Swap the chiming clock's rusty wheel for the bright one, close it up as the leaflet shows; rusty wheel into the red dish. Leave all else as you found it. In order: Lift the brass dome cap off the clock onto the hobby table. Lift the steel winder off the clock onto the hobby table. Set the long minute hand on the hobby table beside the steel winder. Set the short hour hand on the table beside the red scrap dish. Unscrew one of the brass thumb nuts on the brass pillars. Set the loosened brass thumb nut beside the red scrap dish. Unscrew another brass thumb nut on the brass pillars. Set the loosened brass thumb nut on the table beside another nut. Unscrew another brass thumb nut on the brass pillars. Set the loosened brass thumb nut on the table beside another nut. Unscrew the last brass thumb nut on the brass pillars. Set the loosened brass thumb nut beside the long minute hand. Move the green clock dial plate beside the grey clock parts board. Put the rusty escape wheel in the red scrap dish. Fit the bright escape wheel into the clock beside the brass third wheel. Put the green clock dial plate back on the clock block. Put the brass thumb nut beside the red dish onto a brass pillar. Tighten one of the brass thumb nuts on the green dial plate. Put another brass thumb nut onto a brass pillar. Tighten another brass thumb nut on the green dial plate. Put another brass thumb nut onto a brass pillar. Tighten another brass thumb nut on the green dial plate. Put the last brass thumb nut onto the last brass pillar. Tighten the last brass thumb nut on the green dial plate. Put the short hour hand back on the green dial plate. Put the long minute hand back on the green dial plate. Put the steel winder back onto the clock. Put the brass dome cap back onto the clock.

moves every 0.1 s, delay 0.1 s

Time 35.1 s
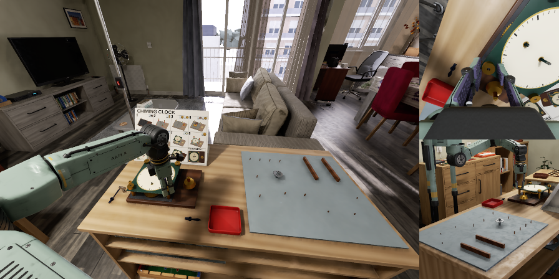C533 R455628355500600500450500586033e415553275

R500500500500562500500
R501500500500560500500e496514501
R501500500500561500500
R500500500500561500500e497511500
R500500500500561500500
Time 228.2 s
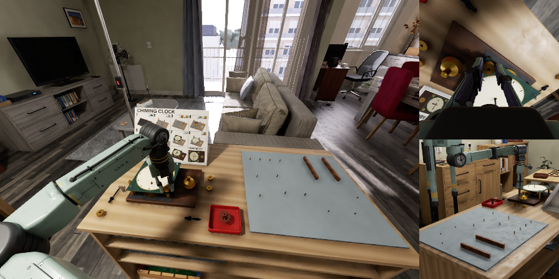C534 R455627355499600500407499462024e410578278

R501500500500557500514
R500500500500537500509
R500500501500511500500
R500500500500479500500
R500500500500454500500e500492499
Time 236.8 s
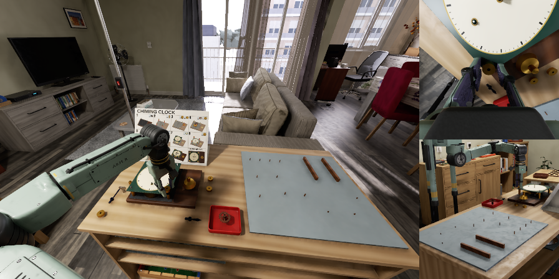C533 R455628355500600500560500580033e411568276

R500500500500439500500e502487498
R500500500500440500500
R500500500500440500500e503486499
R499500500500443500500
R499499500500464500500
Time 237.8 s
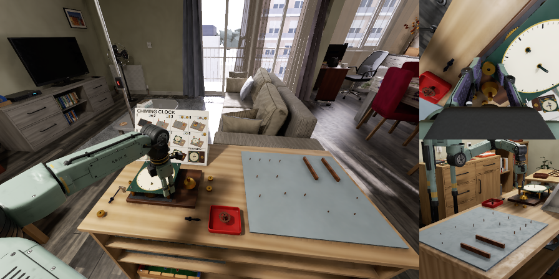C533 R455628355500600500438500578033e413560276

R500499500500525500500
R500500500500547500500e498508501
R501500500500558500500
R501500500500560500500e498512502
R501500500500561500500
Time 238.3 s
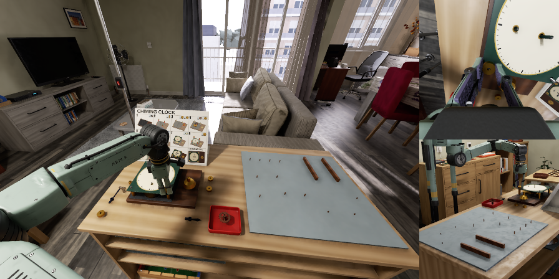C534 R455628355500600500500500600024e412564276

R500500500500560500492e498510500
R500500500500560500500
R500500500500562500500e499508501
R501500500500561500500
R501500500500560500500e499508501
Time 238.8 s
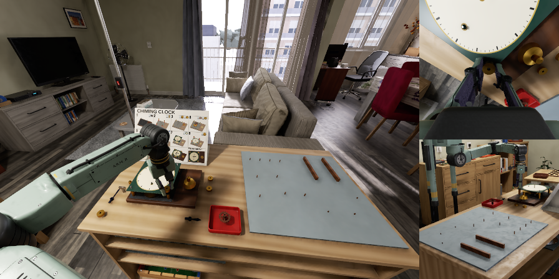C534 R456628355500600500588500547024e411569276

R501500500500561500500
R500500500500561500500e499507500
R501500500500561500500
R501500500500561500500e500507502
R501500500500561500500e500507502
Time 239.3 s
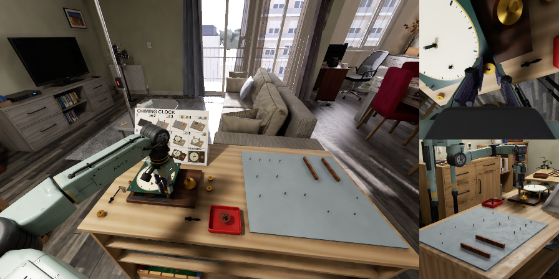C533 R455628355500600500588500452024e411574277

R501500500500561500500e500505501
R501500500500562500500
R501500500500561499500e500507501
R501500500500561499500e500503500
R501500500500560500500
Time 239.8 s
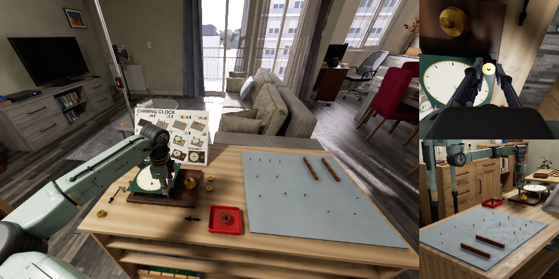C534 R455628355499600500487500401024e410577277

R501500500500562500500e500506501
R501500500500562500500
R501501500500561499500e500503500
R501501500499561500500
R501501500500561500500
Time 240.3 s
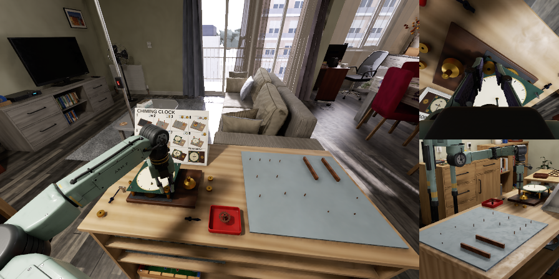C533 R455628355500600501406500465024e410579277

R501501500500557500515e500506501
R501501500500538500509
R501501499499512500500
R500501499500479499500e500498499
R499499500500454499500
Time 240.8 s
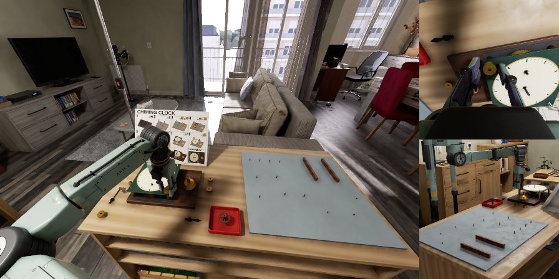C533 R456630355500600500404500529038e410583278

R499499500500441500500e500494499
R500499500500438500500
R500500500500439500500e500494499
R500500499500439500500
R500500499500439500500e500493499
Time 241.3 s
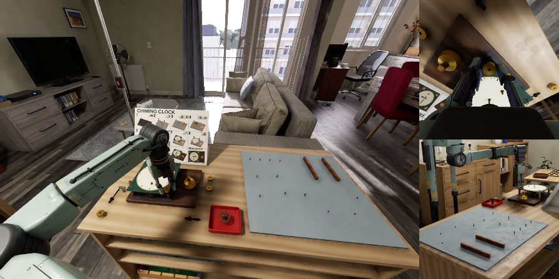C534 R455628355500600501422500438033e410579277

R501500500500439500500
R500500500500440500500e501494501
R500500500500440500500
R500500500500438500500e500493499
R501500500500438499500
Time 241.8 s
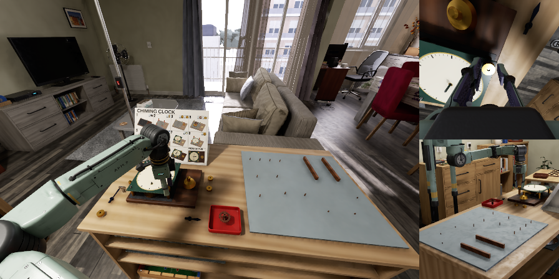C534 R455628355499600500529500404033e410576277

R500500500500438499500e501492500
R500500500500439500500
R500500501500440500500e501492500
R501500501500439500500
R500500500500439500500e501492500
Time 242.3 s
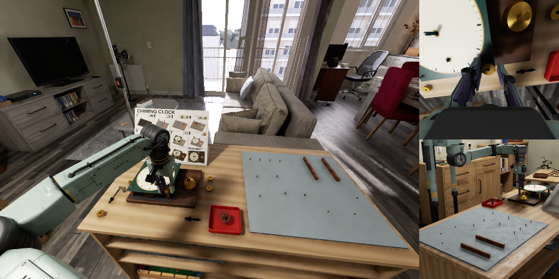C533 R456628355500600500599500483033e411573277

R500500500500439500500
R499500500500438500500e501491499
R500500500500440499500e501490498
R500499500500440500500
R500500500500439500500e501490498
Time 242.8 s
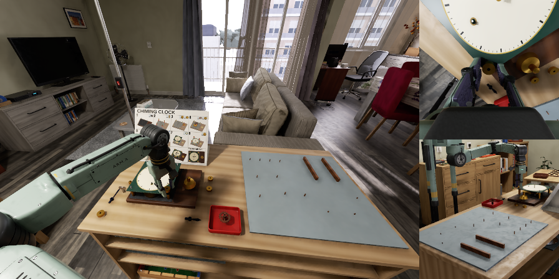C534 R456628355500600500569500572033e411569276

R500500500500439500500
R499500500500439500500e502487498
R500500500500440500500
R499500500500443500500e502487497
R500500500500464500500
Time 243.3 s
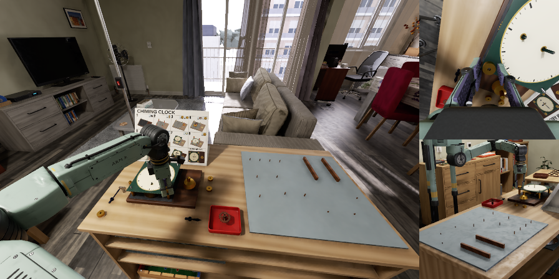C533 R456628355500600500458500591033e412563276

R500499500500485500500
hold
hold
R500501500500501500485
R499501500500505500500
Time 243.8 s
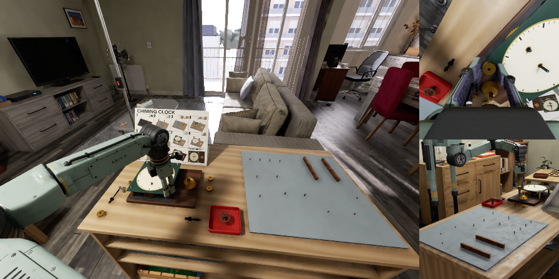C533 R455628355500600500438500579033e412561276

R499500501500525500500
R500500501501547500500e498509500
R500500500501559500500
R500500500500560500500e498510501
R500500500500561500500
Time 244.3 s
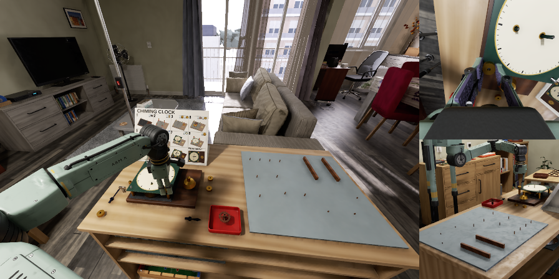C533 R455628355500600500489500599024e412564276

R500500500500561500492e499511503
R500500501500561500500
R500500501500561500500e499507501
R500500501501561500500
R500500501501561500500e499507500
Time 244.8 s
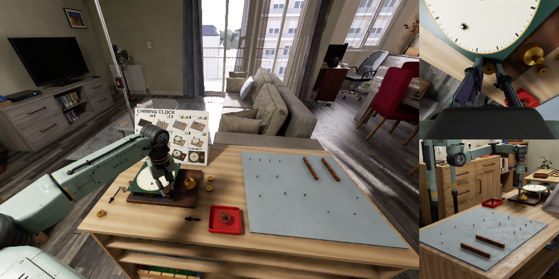C533 R456628355500600499589500545024e411570277

R500500501501560500500
R500500501500561500500e499509501
R500500501500560500500e499507500
R501500500500560499500
R501500500500560499500e499505499
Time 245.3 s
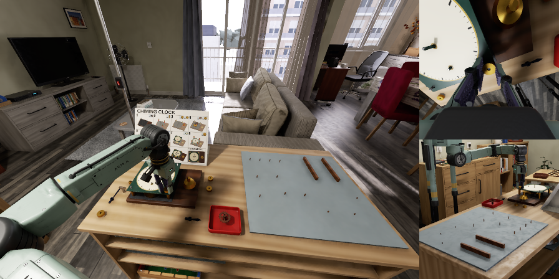C533 R455628355499600499582500443024e411574277

R501500500500561499500
R501500500500560499500e499505499
R501500500500561499500
R501500500500561499500e500507501
R501500500500561499500
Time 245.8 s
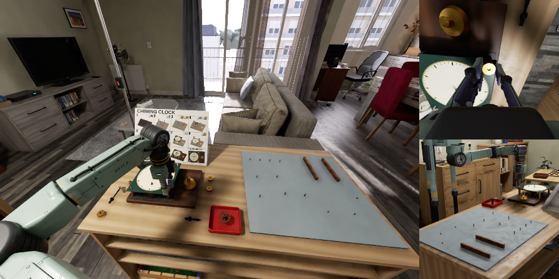C534 R455629355499600500487500401024e410577277

R501500500500561499500e500503500
R501500500500562500500
R500500500500561500500
R500500500500561500500e500504500
R500500500500561500500
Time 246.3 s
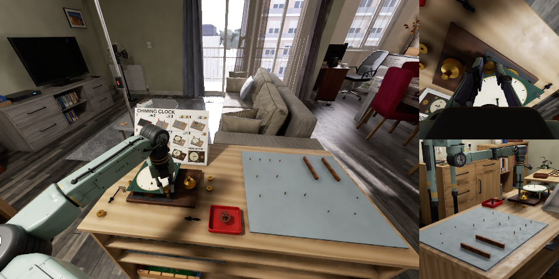C534 R455628355499600500406500465024e410580278

R500500500500557500514e500501500
R500500500500536500509
R500500499500511500500
R500501500500480500500
R500500500500455500500e500498500
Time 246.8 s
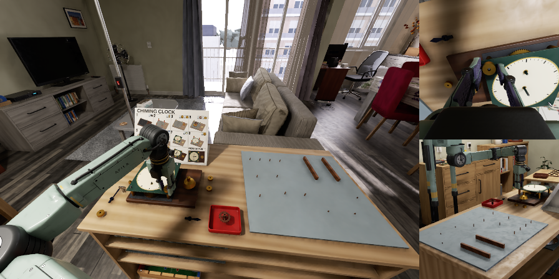C533 R455628355500600501404500529033e410581278

R500500500500442500500
R500500499500440500500e500494499
R500500500500440499500
R500499500500442500500e500496500
R500500500500440500500e500495500
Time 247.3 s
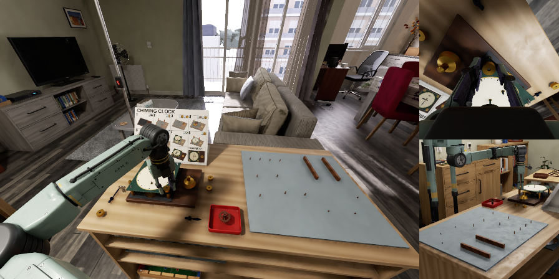C534 R455628355500600501427500431033e410579277

R501501500500441500500
R500501500500440499500e500496499
R500499500500442499500
R500499499500441500500e500491498
R501500500500441500500
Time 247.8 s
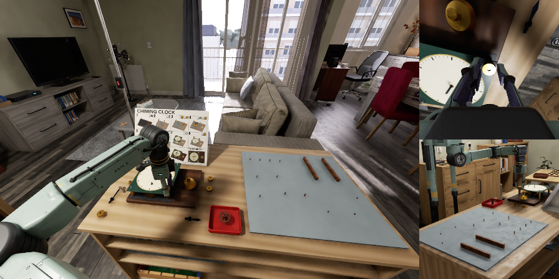C534 R455629355500600500515500401033e410578277

R500500500500441500500e501494501
R500500500499442500500e501493501
R500500500500441500500
R500500501500441500500e500492498
R500500501500440500500
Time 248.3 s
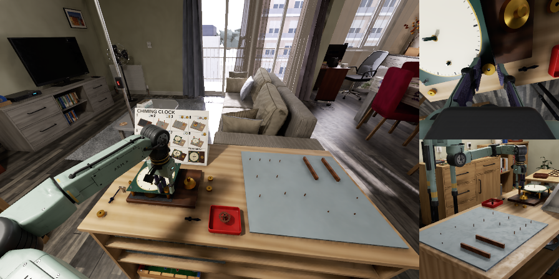C534 R456629355500600500597500475033e410574277

R500500500500441500500e501493500
R500500500500442500500
R500500500500441500500e501491499
R500500500500440499500
R500500500500440500500e501489498
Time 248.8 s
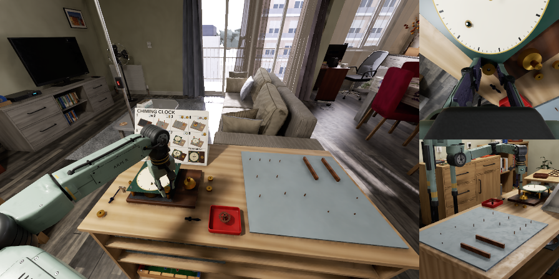C533 R456629355500600500576500565033e411570277

R499500500500442500500
R500500500500445500500e502488499
R500500500500464500500
hold
R500500500500498500500
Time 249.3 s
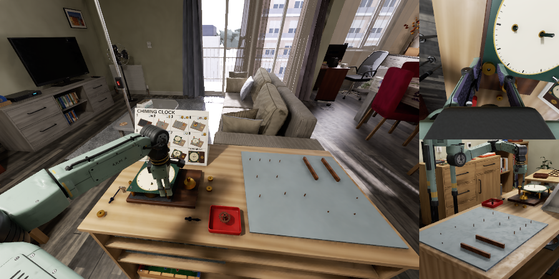C533 R455629355500600500491500600033e412565276

hold
R500499500500500500485
R500499500500501500500
R500499500500505500500
R500499500501522500500
R500499500501541500500e499506500
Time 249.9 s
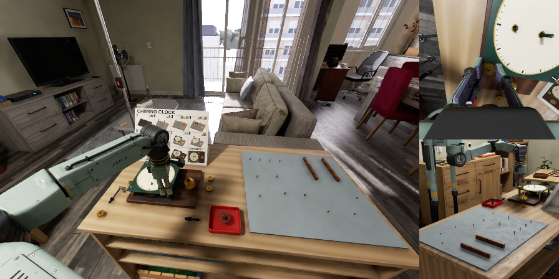C534 R455628355500600500493500600025e412565276

R500500500500552500500
R500500500500553500500
R500500500500554500490e499508501
R500500500500554500500
R500500500500553500500
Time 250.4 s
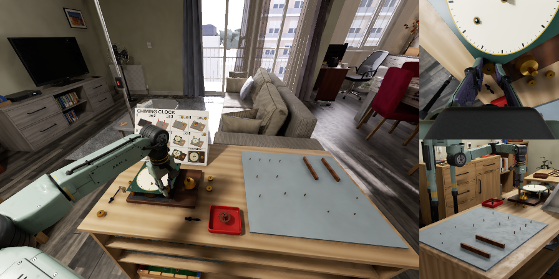C534 R455628355500600500564500577024e411570276

R500500500500555500500e499506500
R500500500500553500500
R500500500500553500500
R500500500500554500500e499507500
R500500500500553500500
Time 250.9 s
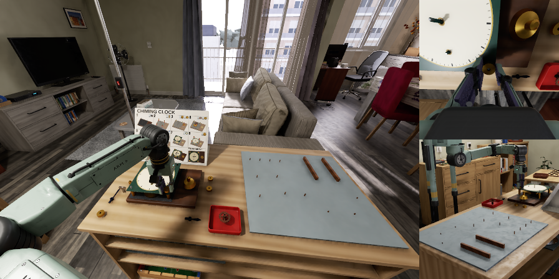C533 R455628355500600500598500482024e410574277

R500500500500546500500e500504501
R500500500500537500500
R500500500500533500500
R500500500500533500500e500501500
R500500500500532500500
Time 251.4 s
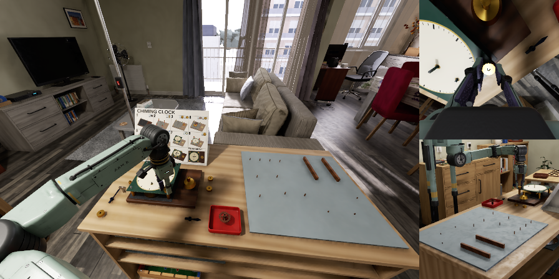C534 R455628355500600499557500418024e410576277

R500500500500532500500
R500500500500532500500
R500500500500532500500e500503501
R500500500500532499500
R500500500500532499500e500501500
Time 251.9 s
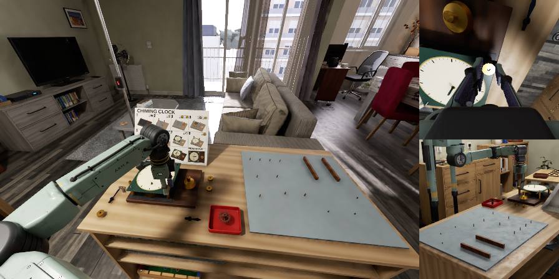C533 R455628355499600500509500400024e410578277

R500500500500532500500
R500500500500533500500
R500499500500533500500e500501500
R500499500500533500500
R500499500500533500500
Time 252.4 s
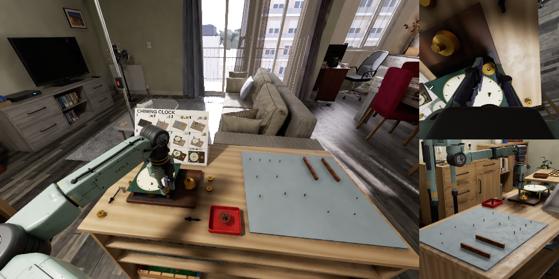C534 R455629355500600500448500414024e410579277

R501500500500532500500
R501500499500524500500e500500500
R500500500500493500500
hold
hold
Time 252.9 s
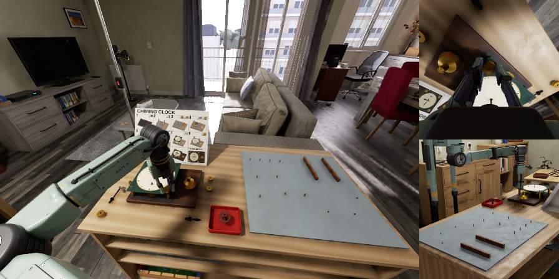C534 R455629355499600500422500437024e410580278

hold
hold
R500500500500499500515
R500500500500499500514
hold
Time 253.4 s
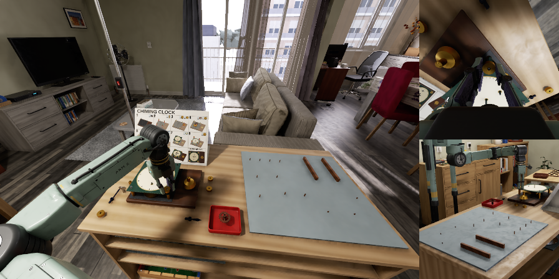C533 R455629355499600500427500432027e410580278

hold
hold
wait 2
R500491500500498499500
R503482501500494499504
R512480507500480500500
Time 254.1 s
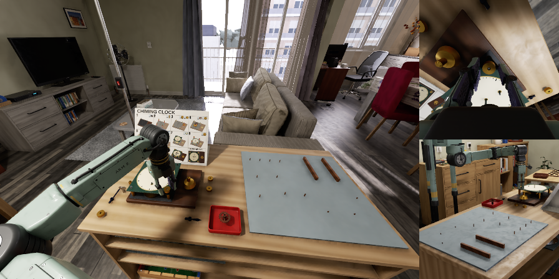C534 R455627355500600500428500431038e410580278

R522485515499465500500e511486524
R530491521499455500500e515484530
R534494523500450500500e517485531
R536497524500448500500e519488532
R536500524500447500500e520491531
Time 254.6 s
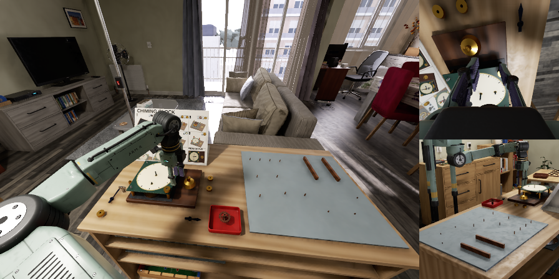C534 R467620363500600500481500402042e416572289

R535502524500448500500e522492531
R536504524501448500500e524494531
R536505524501448500500e525494529
R536507524501447500500e527495529
R534510524500447500500e527498527
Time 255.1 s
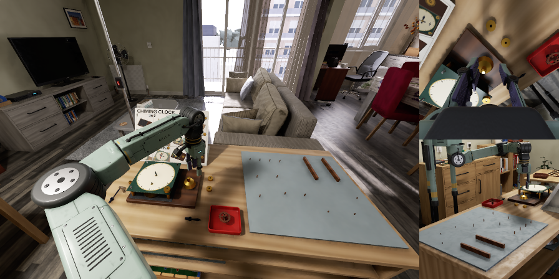C533 R484621374500600500561500421042e429568306

R532514522500449500500e526501524
R524523516501457500500e519507518
R516530510501468500500e511510511
R506530504501482500500e503513505
R502523501e499511501
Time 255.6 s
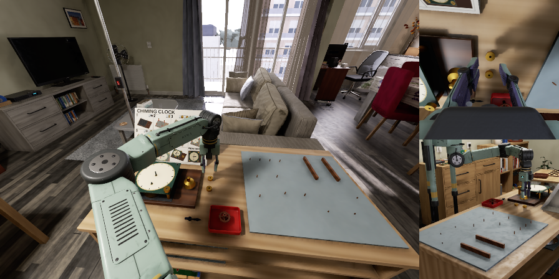C534 R500631385500600499600500499042e440570317

R500512500
hold
hold
hold
R499509500
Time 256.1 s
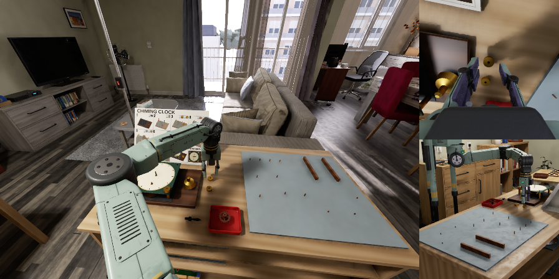C533 R500637385500600500600500505042e440573317

R499519500
R499523500
R500518500500500499500
R500511500
R500505500
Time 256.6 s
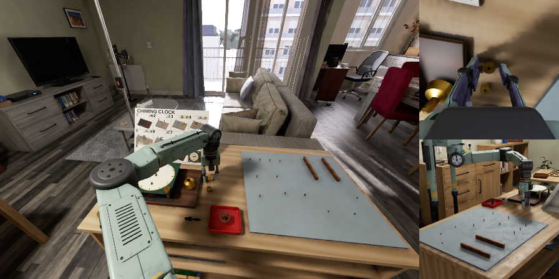C533 R500646385500600500600500504042e440577318

hold
R500500500500500500476
hold
hold
hold
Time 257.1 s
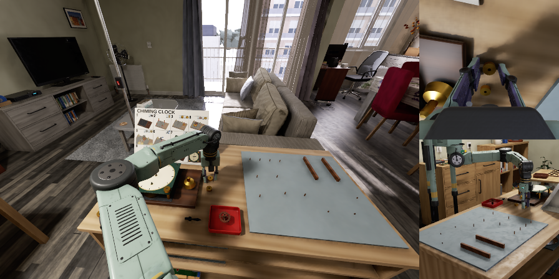C534 R500646385501600500600499505034e440578318

hold
hold
hold
hold
R500500500500500500492
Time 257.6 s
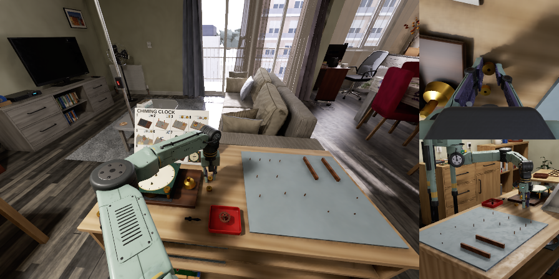C534 R500646385501600500600499505024e440578318

hold
hold
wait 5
R501490500
R501479500e501488500
R500466500e502481500
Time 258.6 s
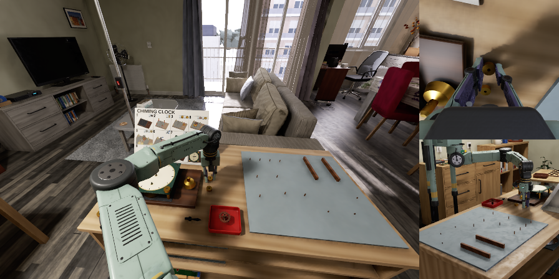C534 R500646385501600500600499505024e440578318

R497459501500497500500e501478498
R484462503500482500500e496479493
R468468505500466500500e491481489
R454475507499454500500e487484485
R447480508499449500500e486487484
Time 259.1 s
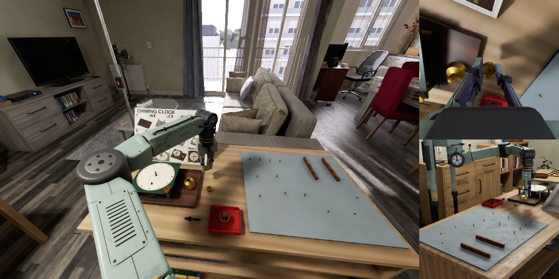C534 R496628386500600500598500521024e438567315

R444484509500447500500e486489484
R445486509500448500500e489490486
R443486509500447501500e492489488
R443488508500447501500e493491489
R443489509500448501500e496493493
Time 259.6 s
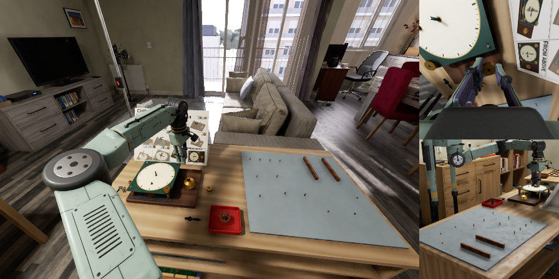C533 R465618391501600500532500595024e432561307

R442490509500446500500e498495496
R444491509500447501500e501497499
R443493509500448501500e504498503
R447497508500451501500
R452501508501456501500
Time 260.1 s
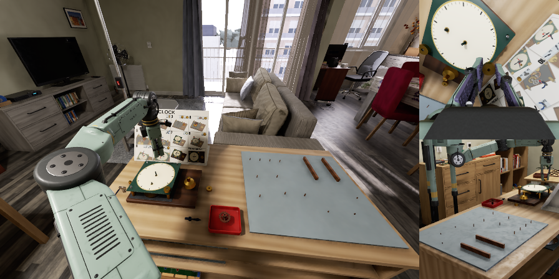C533 R436613396501600500442501581024e431559306

R468508505501469501500
R483512503500482501500
R495510502500493501500
hold
R500500500
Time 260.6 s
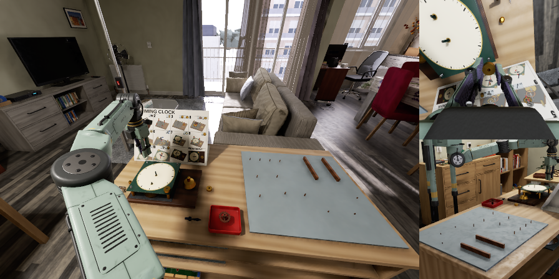C534 R421616398500600500410500544024e433563309

hold
R500501500500499500500
R500507499500491500500
R499514498500484500500
R499520499500486500500
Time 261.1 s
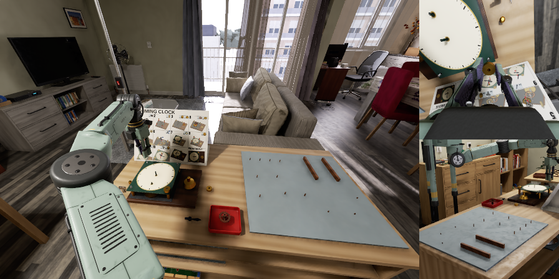C533 R421617398500600500408500540024e433563309

R500521500500491500500e497506498
R500518500e498505500
R500512500e498505500
R500507500e499503500
hold
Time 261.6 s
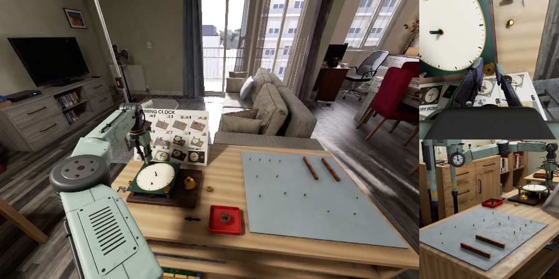C533 R420626398500600500403500525024e431566308

hold
hold
R500507500499500500500
hold
R500505500
hold
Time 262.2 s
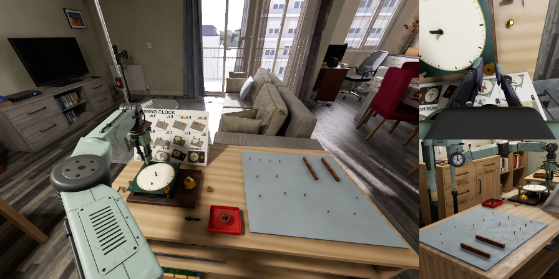C533 R420626398500600500403500525024e431566308

hold
R501504501
R501504500
R501504498
hold
R500504499
